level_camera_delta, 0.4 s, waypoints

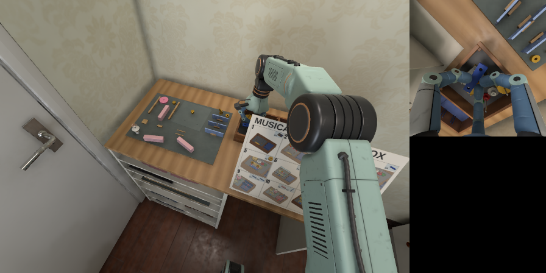R 191 615 494, -7 99 -16, 11 16 98, 13, tips 0 -20 134, 9 7 131, -9 7 130. Base. Camera 699, 0 82 57, 100 0 0

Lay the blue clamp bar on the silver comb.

R529500486495528496488t500504497i500497499m500497499 B500500500
